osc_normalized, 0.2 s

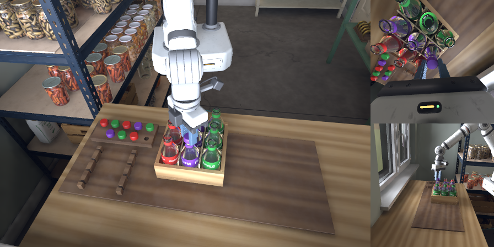R 630 9 186, 1 0 -100, 84 54 1, 28. Camera 1067 11 702, -69 -1 -73, 4 100 -5

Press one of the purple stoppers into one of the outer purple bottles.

[0.000, 0.000, 0.000, 0.000, 0.000, 0.000, 1.00]
